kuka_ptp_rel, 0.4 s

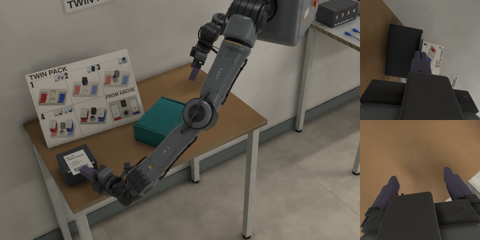R joints 2 14 -24 108 -60 -75 67, 411 -86 84, 34 15 -93, 37 -93 -1, 94. L joints 6 42 1 29 -24 58 111, 473 643 77, 99 -14 -4, 3 -2 100, 0. Torso joints 532. Base. Camera -421 1493 1203, 40 -68 -62, -88 -47 -5

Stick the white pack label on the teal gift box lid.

R: PTP_REL {A1 0.07, A2 0.23, A3 -0.28, A4 -0.07, A5 0.36, A6 0.17, A7 -0.03}
L: PTP_REL {A1 -6.45, A2 1.42, A3 -2.85, A4 10.08, A5 13.32, A6 -5.08, A7 12.14}
L: GRIP(0.0)
